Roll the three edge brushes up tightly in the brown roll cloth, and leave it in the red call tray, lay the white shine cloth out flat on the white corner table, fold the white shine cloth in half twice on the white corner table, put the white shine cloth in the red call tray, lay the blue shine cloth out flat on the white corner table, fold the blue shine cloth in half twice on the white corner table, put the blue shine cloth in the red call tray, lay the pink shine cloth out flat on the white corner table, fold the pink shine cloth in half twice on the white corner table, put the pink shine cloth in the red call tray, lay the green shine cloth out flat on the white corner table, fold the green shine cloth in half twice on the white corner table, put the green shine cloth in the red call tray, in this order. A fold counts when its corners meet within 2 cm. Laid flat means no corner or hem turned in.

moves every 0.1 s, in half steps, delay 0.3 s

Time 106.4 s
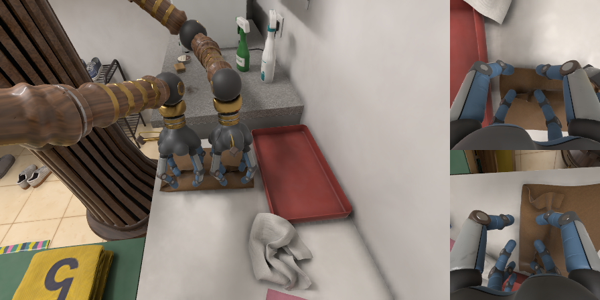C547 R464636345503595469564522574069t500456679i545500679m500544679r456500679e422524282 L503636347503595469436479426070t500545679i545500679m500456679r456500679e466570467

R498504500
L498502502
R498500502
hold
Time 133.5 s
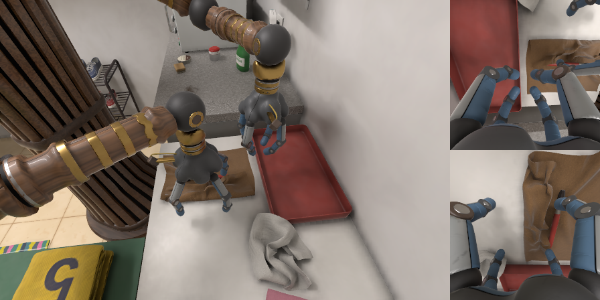C547 R480632330501600495566503575160t500410679i589500679m500590679r411500678e395549273 L523614358495599486437486424040t500530679i530500679m500470678r471500679e480550461

R499494490494500500500e510488499
R499494490e508494501
R499496490496500500500e506494500
R499496488496502498500
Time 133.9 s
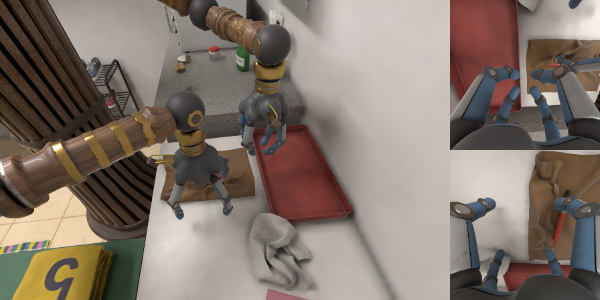C547 R481631327501600492566505575160t500410679i590500679m500590679r410500678e396547272 L523614358495599486437486424040t500530679i530500679m500470678r471500679e480550461

R499494490496500498500
R499494492496500500500
R499496492496500500500
R499498492
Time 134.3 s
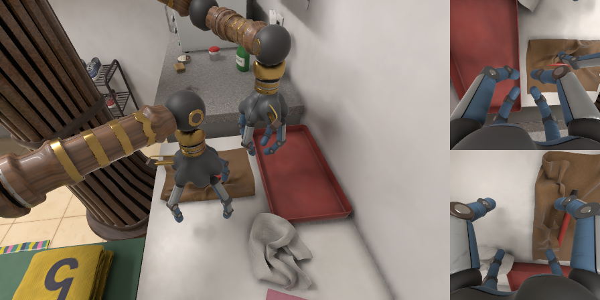C547 R481630324501599489566507575160t500410679i590500679m500590679r410500678e396546271 L523614358495599486437486424040t500530679i530500679m500470678r471500679e480550461

R500496494498500500500
R500496496496500500500
R500496498
R498498498
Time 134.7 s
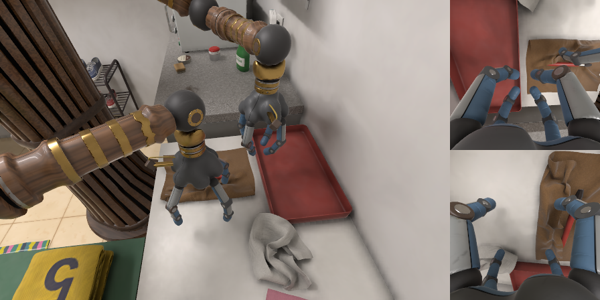C547 R481630322501599487566509575160t500410679i590500679m500590679r410500678e396545271 L523614358495599486437486424040t500530679i530500679m500470678r471500679e480550461

hold
hold
R497498512
R494500525
